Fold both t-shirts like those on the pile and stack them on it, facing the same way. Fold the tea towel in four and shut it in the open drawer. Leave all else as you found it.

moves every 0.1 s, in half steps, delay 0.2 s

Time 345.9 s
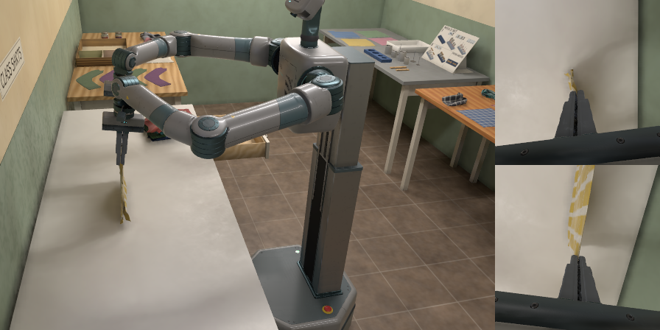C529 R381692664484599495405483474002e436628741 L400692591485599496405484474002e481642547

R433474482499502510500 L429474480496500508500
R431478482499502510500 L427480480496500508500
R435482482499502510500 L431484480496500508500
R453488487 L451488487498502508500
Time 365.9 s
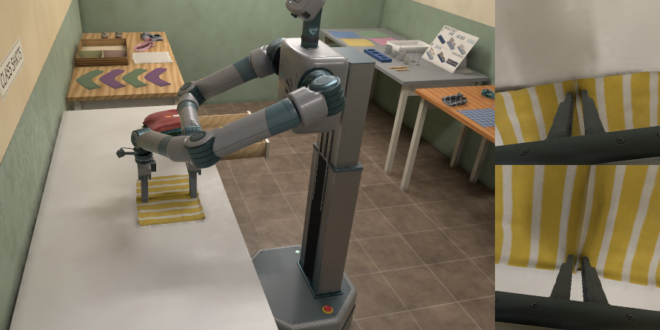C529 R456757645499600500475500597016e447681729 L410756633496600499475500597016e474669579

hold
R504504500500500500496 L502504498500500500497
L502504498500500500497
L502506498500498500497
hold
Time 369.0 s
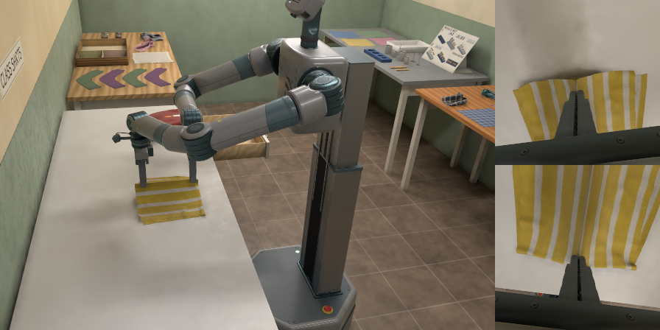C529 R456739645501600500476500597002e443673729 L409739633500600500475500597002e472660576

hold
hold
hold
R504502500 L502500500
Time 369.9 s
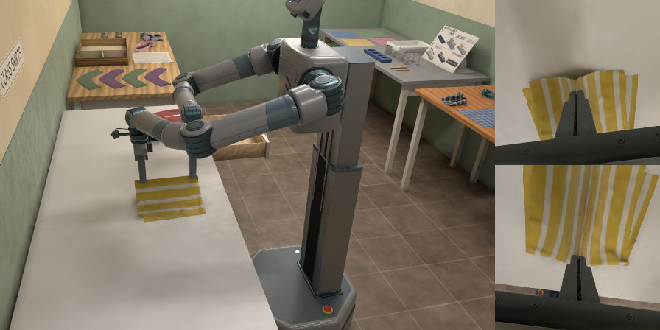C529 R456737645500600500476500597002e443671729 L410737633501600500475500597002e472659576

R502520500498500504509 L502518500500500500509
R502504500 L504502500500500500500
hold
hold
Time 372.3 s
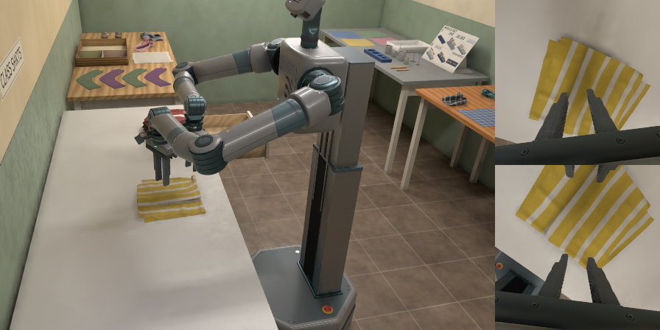C529 R454732657494600500426496567037e441661740 L430732627498600503426497567037e481662555

R496500532502456502500 L559502483500456502500
R496500532504456504500 L559500483502456502500
R496500532504456504500 L559500483502454502500
R496502530504454502500 L559502481500454502500
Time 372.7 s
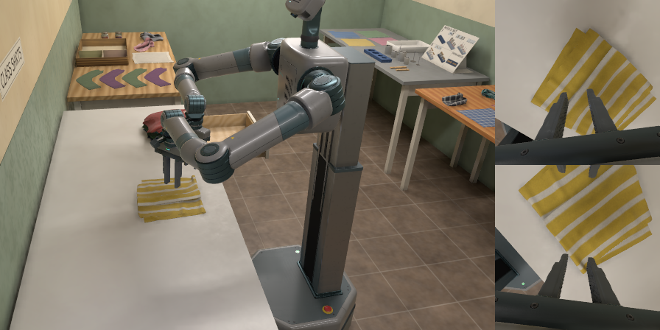C529 R453732662493600499411494545037e441659745 L440732624495600502411495546037e486665549

R494502530504454502500 L559502481500456502500
R494500532502456502500 L559502483500456504500
R494500532502456502500 L559502483500456504500
R496500532502456502500 L559500483500454504500e527518478
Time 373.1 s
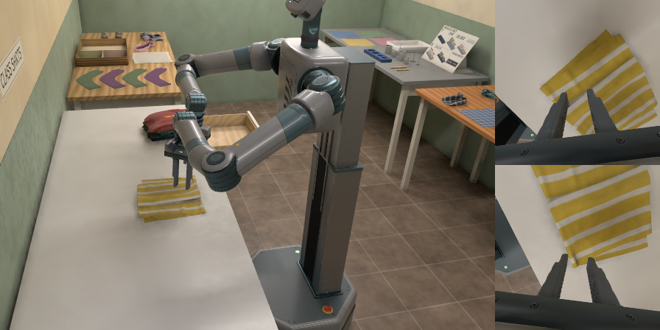C529 R452732667491600499403492524037e442656750 L448732622493600501403493524037e491668544

R496500530504454502500 L559500481502454502500e527516478
R496502530504456502500 L559500481502454502500
R496502530504458502500 L557502483502458502500
R497500522502470502500 L541502488500470500500
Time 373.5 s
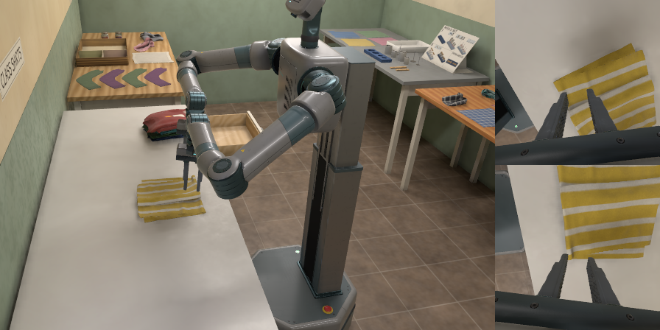C529 R451733672491600498401490495037e443654756 L459733618490600499401490495037e496672540

L522500493
hold
hold
L502498500500500500500
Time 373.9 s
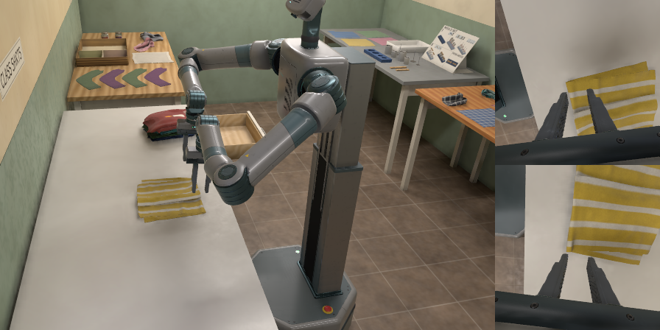C529 R450733676490599498403490476037e444652760 L466733616490599498403490477037e499675538

hold
R504506498e498500496 L502504502
R504518496e498506494 L502518504
R506532494 L502534506
R506544492 L504546508
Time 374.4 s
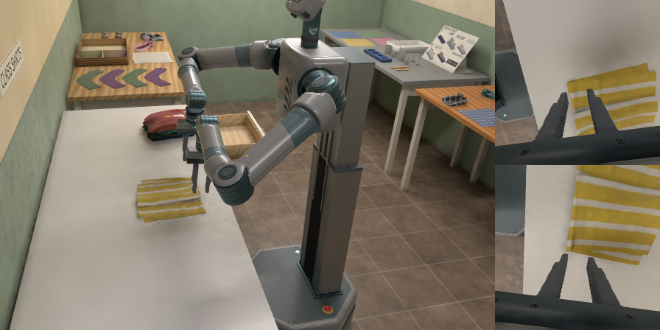C529 R450733676490599497404490475037e444652761 L466733616490599498404490475037e499675538

R508554492 L501554510
R509562490 L503560510
R511562491 L503562510
R509562490 L503562510500500502500
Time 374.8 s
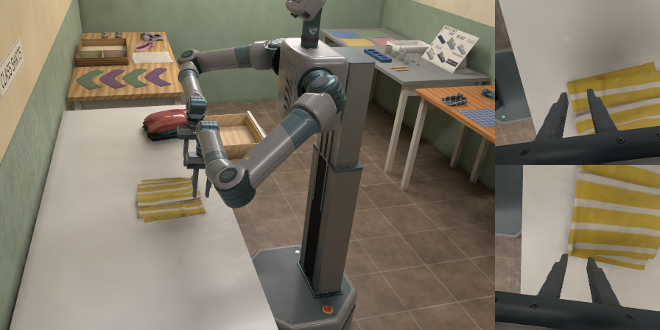C529 R450740675490599498404490475037e444655759 L466740617490600498404490475037e501678539

R508556492 L503558510
R506548492 L501548510
R506536494 L502536508
hold
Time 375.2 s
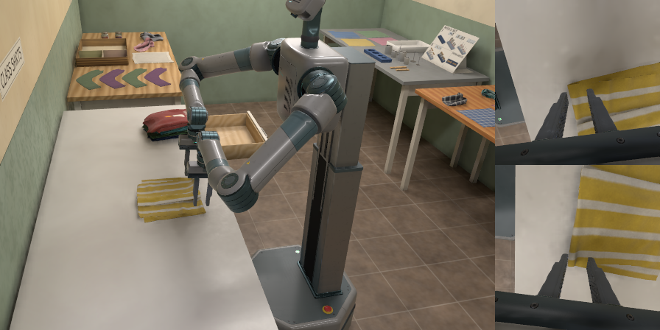C529 R451751674490599498404490475037e446662756 L466751619490599497404490475037e503684541

hold
R502500500
hold
hold
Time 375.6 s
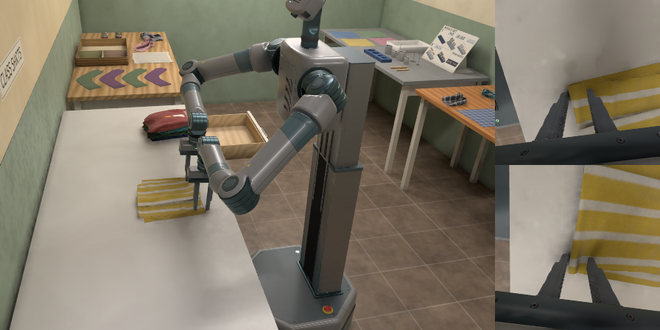C529 R452755673490599498404490475037e446665755 L466755620490599497404489475037e504686543

L502500500
R502500500 L502502500
R502502500 L502504500
L500504500
R502502500 L500504500
L500504500
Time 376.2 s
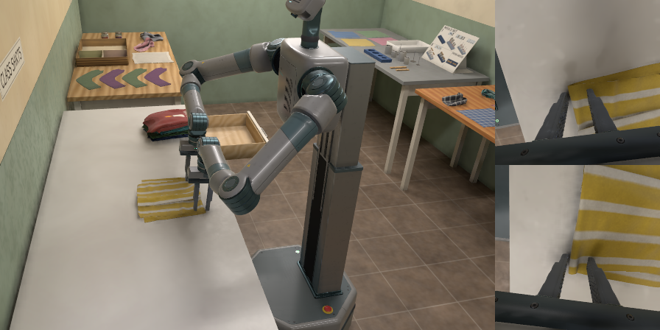C529 R452756673490599498404490475037e446665755 L466756620490599497404489475037e504687543

R500502500500500500495 L500504498500500500495
R498504500
R498504498500500500496 L498504498500500500490
R496504498
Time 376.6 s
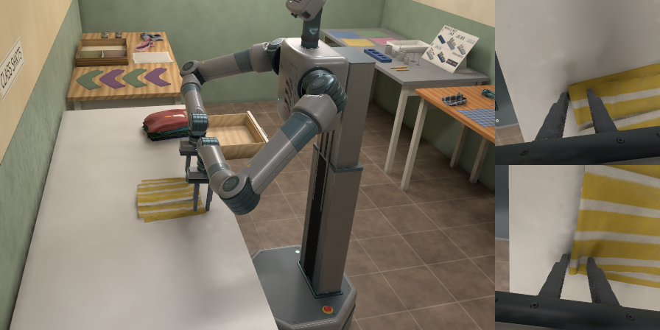C529 R452756673490599497404490475032e447666755 L466756620490599498404490475037e504687543

R496504498500500500494 L496502498500500502486
R496502498
R496502498500500502496 L496502498500500502495
R494502498 L496502498
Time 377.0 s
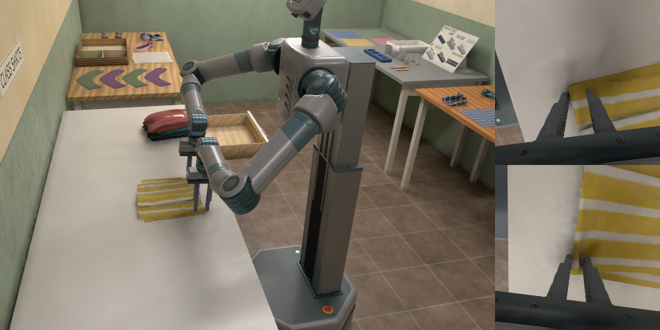C529 R452756673490600498404490475022e447666755 L466756620490600498404490475023e504687543

R494500498500500502494 L496502498500500502495
L494502498
R496500500500500502497 L496502498500500500496
R496502500 L494502498
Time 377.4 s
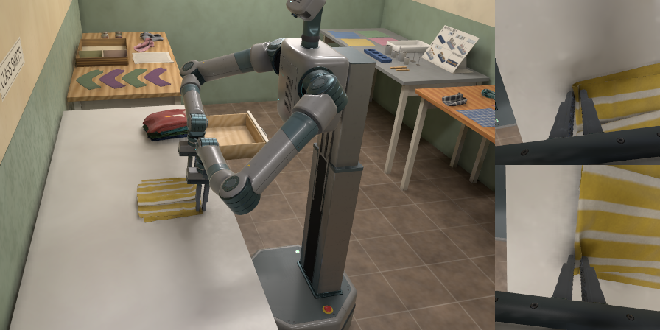C529 R451757673490599498404490475013e446666755 L466757620490599498404490475013e504687543

R498502500500500500496 L496502498500500500497
R498502500
R498504500 L498502498
R498504500
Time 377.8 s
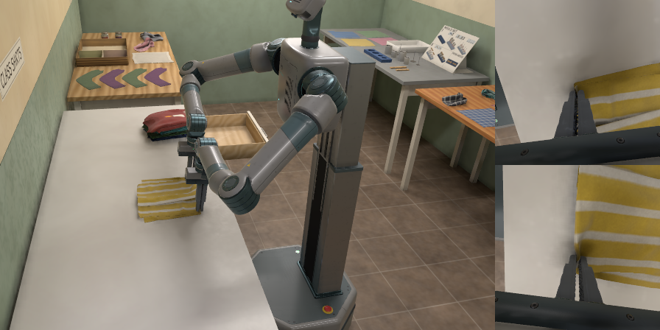C529 R450756673489599498404489475006e446666755 L465757620490599498404490475003e503686543

R498502500 L498504498
R498502500500500500490
L500502500
hold
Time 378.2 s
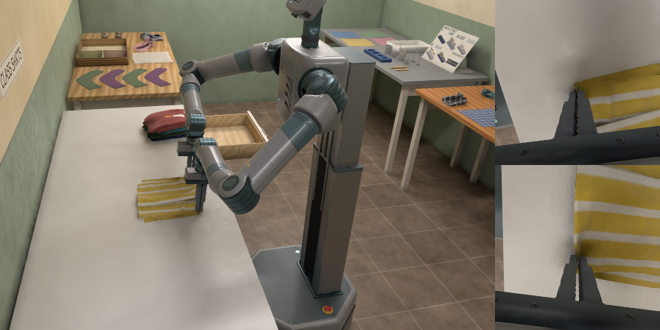C529 R450756673490599498404489475006e446665755 L464757619490599498404490475003e503686543

hold
hold
R502496506498500498500 L496488496502500500500
R500484508494500496500 L492472494506500500500
R497468510494500494500 L490456491
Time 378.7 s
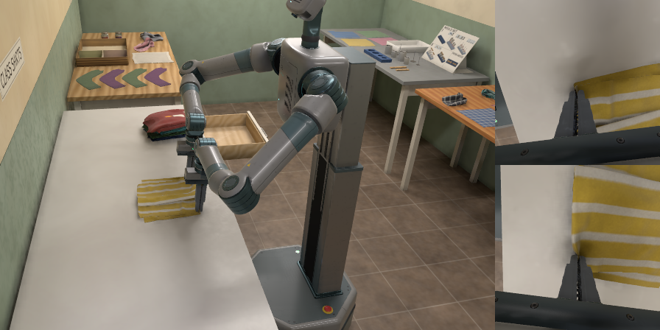C529 R449756672489599497404489475003e446665755 L464757619490599498404490475003e503686543

R495454510 L495448490
R498444508 L497442490502500500500
R498440508500500498500 L501440490502500498500
R497434510502500496500 L503434488
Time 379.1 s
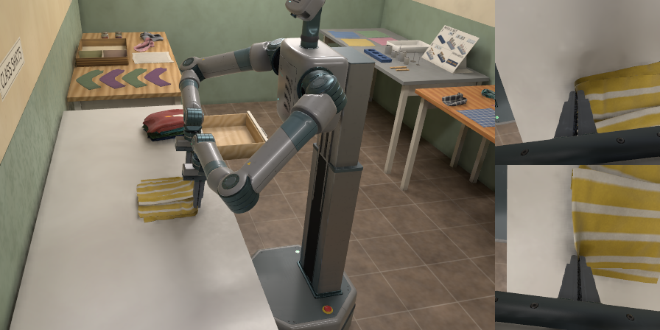C529 R449752673492600495403491476003e447662758 L462751618490599500404490475003e503683540

R497428512 L505428488500500496500
R499418514502500496500 L509420486500500496500
R501412516502500496500 L509412486500500494500
R501406518502500494500e495440518 L511406485
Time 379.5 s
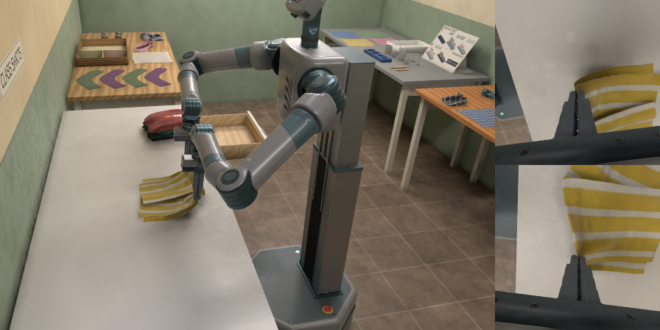C529 R448740675494600495403492476003e446656761 L463739616491600501404492475003e502678538

R501402516e495434518 L511402485502500494500
R503404516500500494500 L511404487
R505406514 L511406489500500494500e479428483
R507410512502500494500 L512410493e475414487
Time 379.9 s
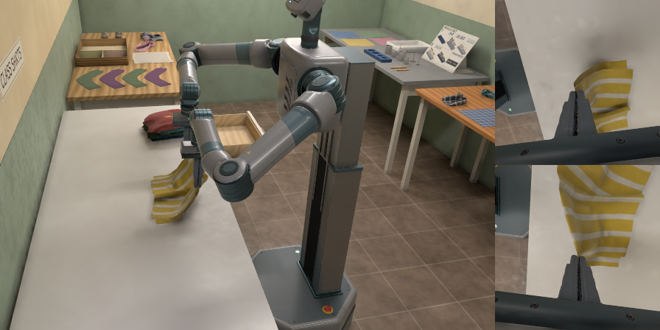C529 R447724678496600496403495476003e445646764 L464724613494600502403494475003e499670535

R509412511 L512412493500500496500e481418485
R512416509502500496500 L516416497500500496500e485424485
R516418509 L518418497502500496500e487414489
R518420509500500496500 L522418499500500496500e489420487
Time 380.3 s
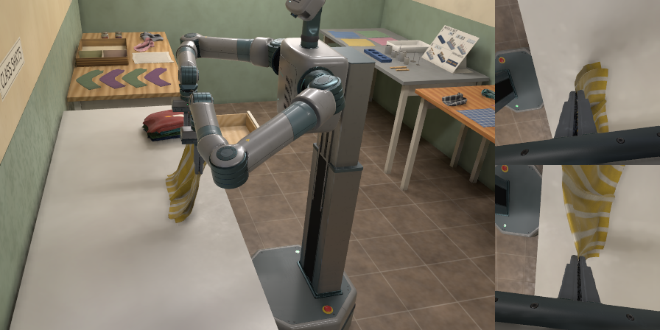C529 R448709680498600496403498476003e445637767 L465709612496600502403496475003e496657532

R519420511 L524420499500500496500e490434495
R523422509502500496500 L526422502500500496500e492446498
R523426509 L524428503e494440496
R518448505 L518448503e496450496
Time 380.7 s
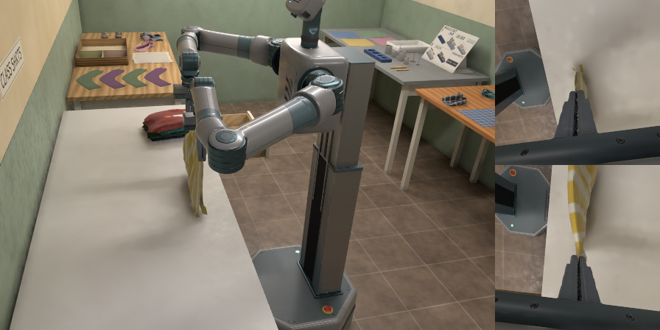C529 R451696682500600496403499476003e445629768 L469695612498600503403498475003e494644530

L512472501500500498500
R506490500500500498500
hold
R502498500
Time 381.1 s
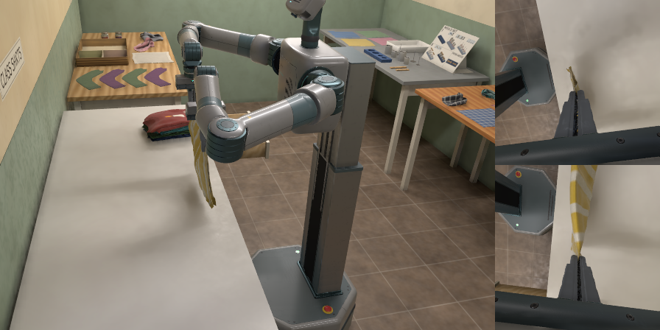C529 R453688683501600497403500476003e446623769 L471688612498600503403499475003e493636530

hold
hold
hold
hold
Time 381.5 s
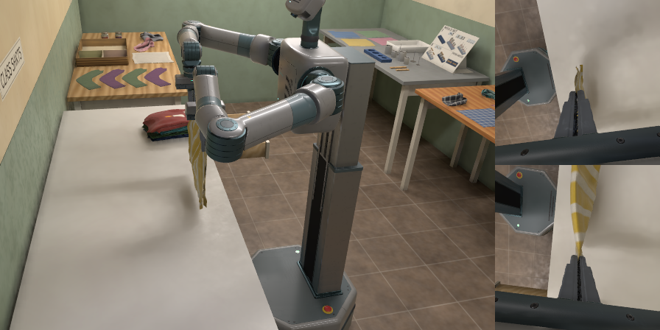C529 R453688683501600497403501476003e446623769 L471688612499600503403500475003e493636530

hold
hold
hold
hold
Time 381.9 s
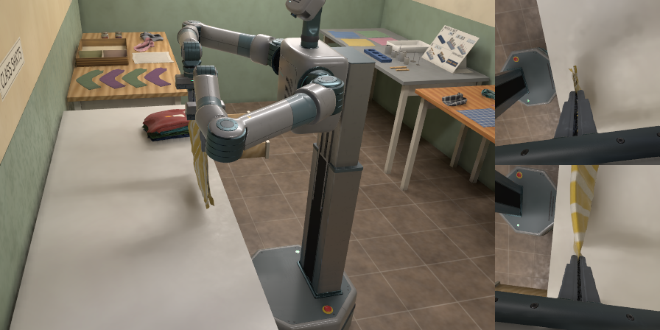C529 R453688683501600497403501476003e446623769 L471688612499600503403500475003e493636530

hold
hold
hold
hold
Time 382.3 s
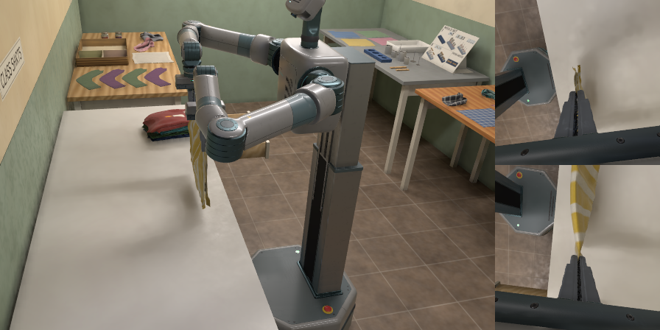C529 R453688683501600497403501476003e446623769 L471688612499600503403500475003e493636530

hold
hold
hold
hold
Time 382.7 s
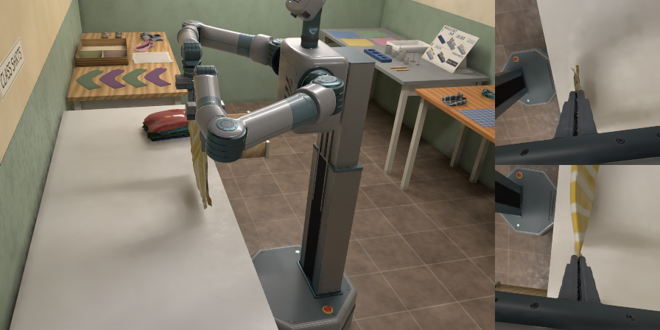C529 R453688683501600497403501476003e446623769 L471688612499600503403500475003e493636530

R526500505500498498500 L526500503502500498500
R549500513 L550504509502500496500
R563506518500498496500 L565510512502502496500
R563510520500500494500 L565514512502502494500
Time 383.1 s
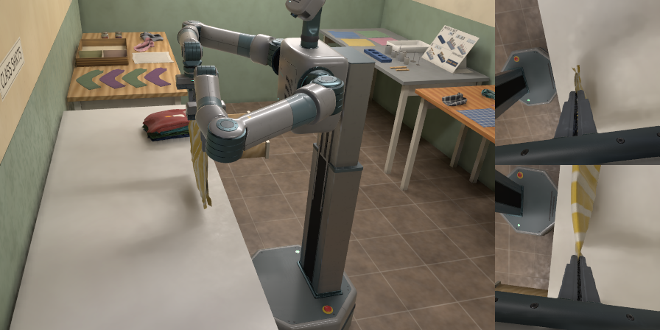C529 R455688683502600497403501475003e446623769 L473688612500600503403500475003e493636530

R553516517502500492500 L556518509502500494500
R541520512502500492500 L544520507502500492500
R529522510502500492500 L530522504
R522524505 L520522503500500494500
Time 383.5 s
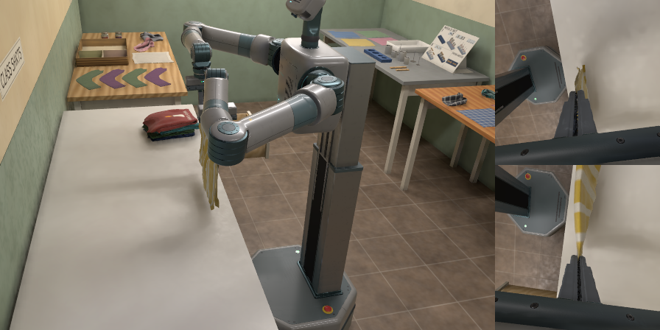C529 R464690686504600497403504475003e447625771 L483690614502600505403503475003e494638529

R510526505502500494500 L510524501500500494500
R498528500502500494500 L500528498502500492500
R486530497502500494500 L488532495502500492500
R476532495500500494500 L477534491502500494500
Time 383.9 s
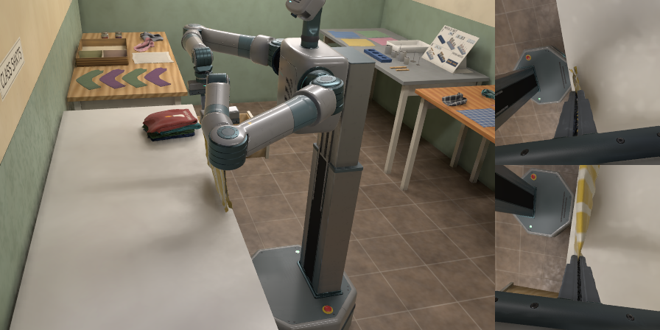C529 R467695687508600499403508475003e447627771 L486694615506600505403507476003e495641529

R470536492500500494500 L471534490500500496500
R468536492 L467536490500500496500
R465538490502500496500 L465538490500500496500
R463538490502500496500 L463540490502500496500
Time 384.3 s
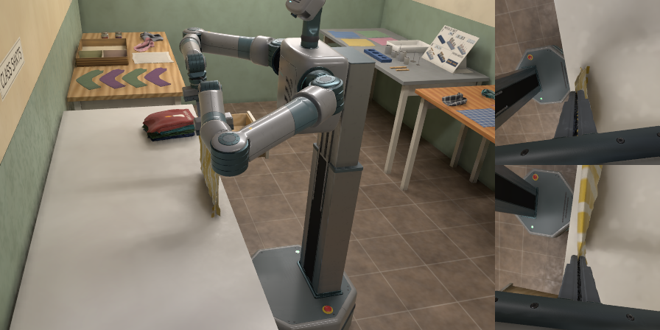C529 R464699686512599499404511475003e447631771 L482699614510599506404511476003e496645528

R459540488 L459540488502500496500
R455542487500500496500e493516484 L455542487
R449542487e493518482 L451542487500500498500
R447542487500500498500 L447544487500500498500
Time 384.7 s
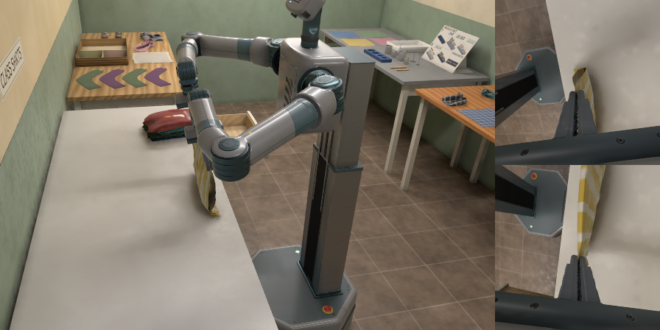C529 R456707684515599500404514475003e446636769 L475707612513599507404514476003e497649529

R445542485500500498500 L445544485500500498500
R445544485 L445544485500500498500
R443544485500500498500 L445544485500500498500
R445544485 L445544485
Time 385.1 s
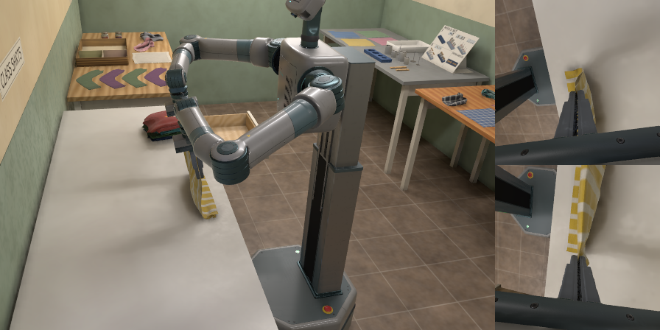C529 R447715682517599501405516475003e445639766 L466715609515599507404516476003e497653530

R447544487500500498500 L445542485500500498500
R447544487 L445542485
R447544485502500498500 L447544487
R447544485 L447544487502500500500
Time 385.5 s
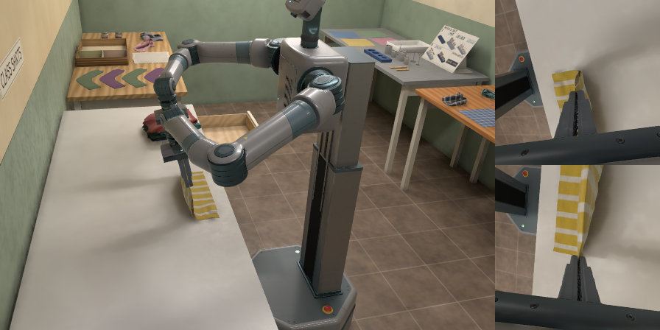C529 R437722680518598501405518475003e443643762 L456722607517598508405518476003e495656533

R447544485 L447544485502500498500
R447544485500500498500 L445544485
R447544487e489522455 L445544485
R445542487e489516455 L447544487500500500500
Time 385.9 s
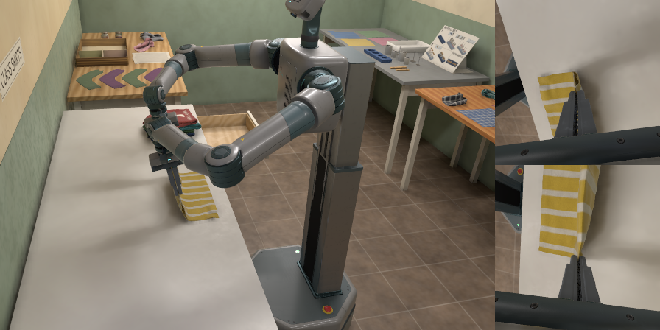C529 R428730677520598502405519475003e442647756 L447730605518598509405520476003e493659536

R445542487500500500500 L447542487
R447540485 L447540485
R449540485 L447538487
R449538487 L447536485e474506541
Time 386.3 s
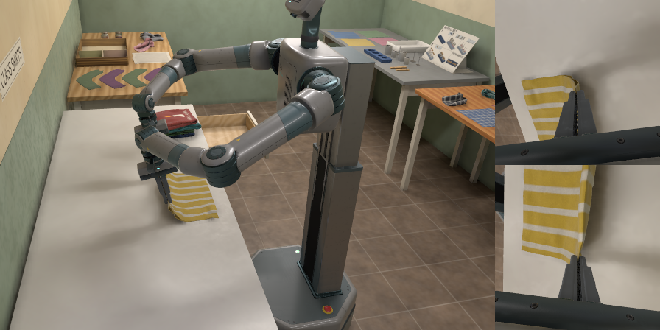C529 R420737675521598501405521475003e440650749 L438737603519598509405521476003e490662541

R449534485 L449534487500500500500
R449532487 L449532485
R451532485 L451532487
R451530487 L451530487
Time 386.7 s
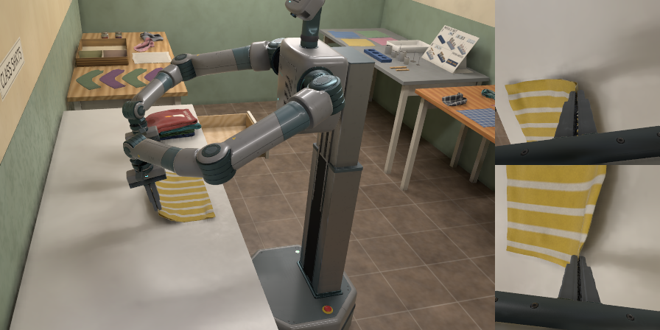C529 R410744672521598502405521475003e439654742 L428744600520598509405521477003e486664547

R451528487 L451528487
R451526487 L453526487
R453526487 L453526487
R457522487 L457524487
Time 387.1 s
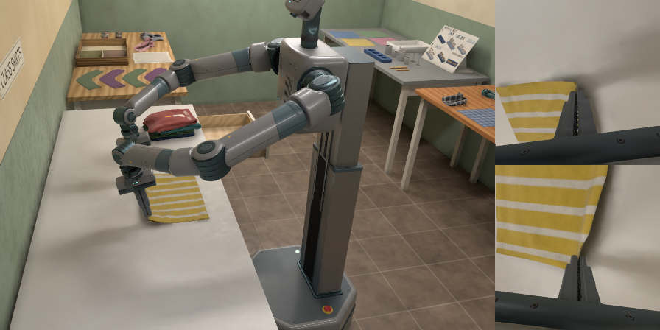C529 R401749670521598502405521475003e439657734 L419749598520598509405522477003e482665555

R471514490 L468516492
R484506495
hold
L502498500498500502500
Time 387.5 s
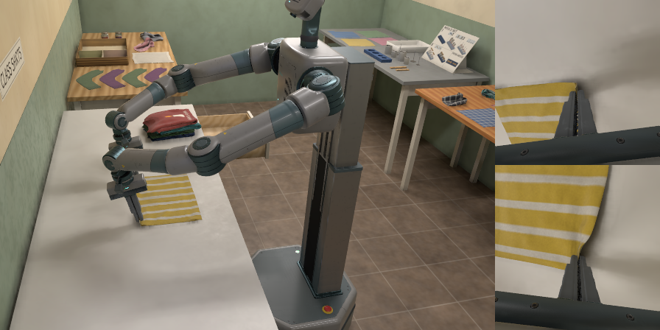C529 R394753668521598502405521475003e439660724 L412753596520598509405522476003e479666564

hold
hold
hold
R520470507500500498500 L520470503
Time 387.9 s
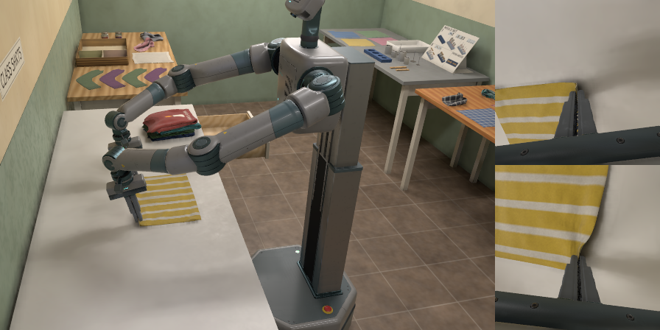C529 R394753668521598502405520475003e439660723 L412753596519598508405521476003e478666564

R535444512e492468540 L538444508
R547422515 L551422511
R555416515 L557416513e522466437
R557416515 L557416513e521464443
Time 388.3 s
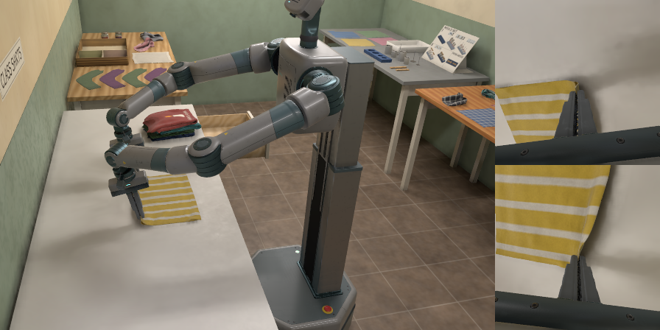C529 R396748669521598502405520475003e438658727 L415749597519598508405520476003e480665560

R559418515 L557420513e519466451
R557418515 L559420513e519468455
R559418515 L561420514
R561416516 L561416516
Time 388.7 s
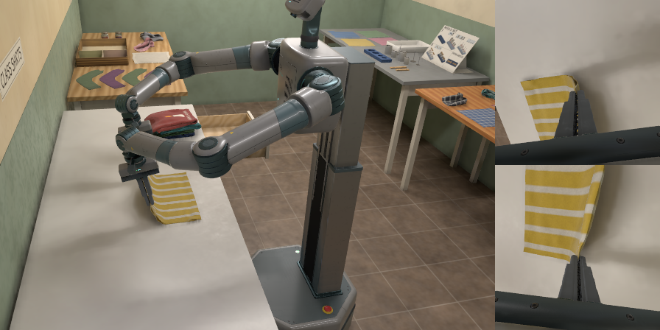C529 R406735671521598501405520475003e438650739 L424735599518598508405520476003e483659549

R563414516502500496500 L561414516
R563414516 L563414516
R563414516 L563414516
R563416516e506458532 L565416516
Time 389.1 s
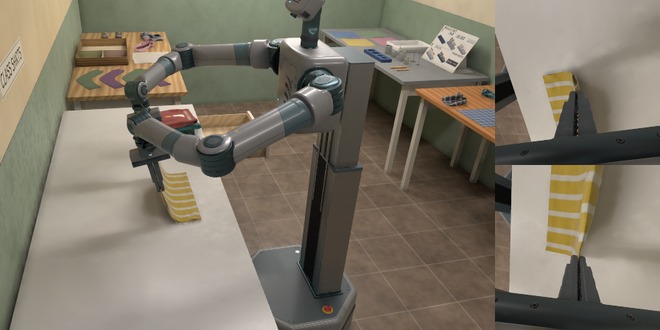C529 R415721674521598502405521475003e438643748 L434721601518598508405520476003e487654542

R565420516e506456530 L565420518502500496500
R565424516 L567424516
R567430516500500496500 L567432518
R569438516 L569440516
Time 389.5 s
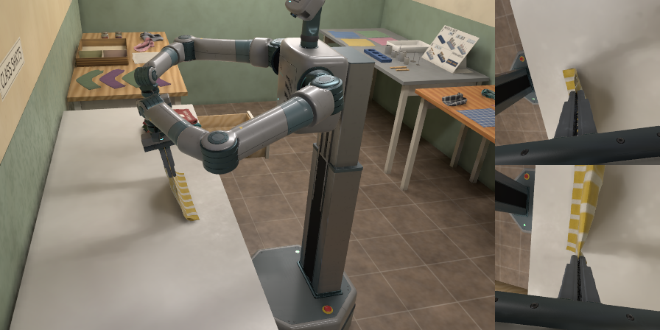C529 R425708676521598502405521475003e440636754 L444708604519598509405520476003e489648537

R571446518 L571448518e509474484
R575456518502500496500 L575456518500500496500
R577460520 L579460519
R581464521502500494500 L581464521500500494500
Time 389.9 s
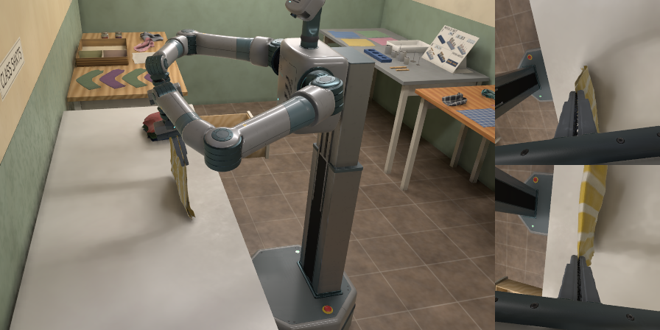C529 R437698679522597502406522475003e442631760 L456698607519598509405521476003e492644533

R583468521 L583468521502500494500
R585472521500500494500 L585472521502500494500
R585476523500500494500e511486521 L585476521502500494500e506498494
R583480521502498492500 L583482521502500494500e506496494
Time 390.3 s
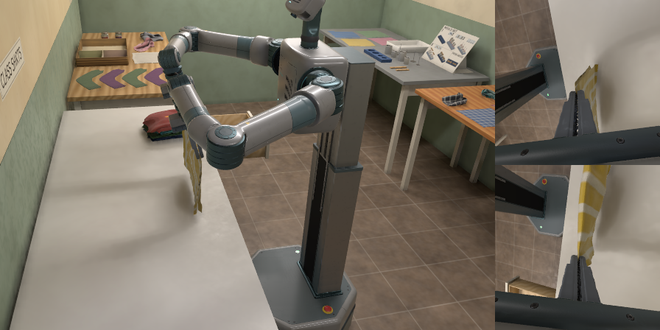C529 R450692683524597503406524476003e443628764 L469693610522597509406523476003e493642531

R581486521 L581486521502500492500
R575492518502500492500 L575492518
R571496518 L571496518500500494500
R567496518500500494500 L569498516500500494500
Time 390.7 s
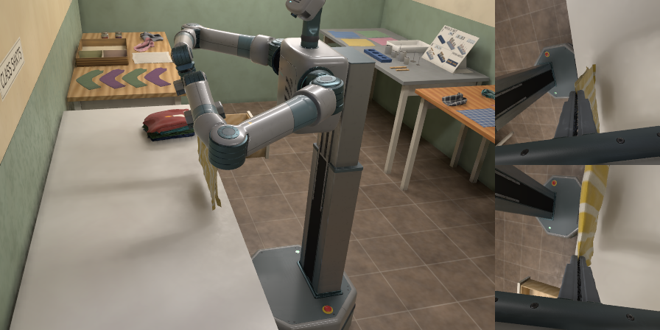C529 R463689686527596504407527475003e445626768 L482690614524596510406526476003e495641529

R567498518500500494500 L567500516500500494500
R565500516500500494500 L565500516502500494500
R563500516502500494500 L563502516502500494500
R559502513502500494500 L559502515502500494500
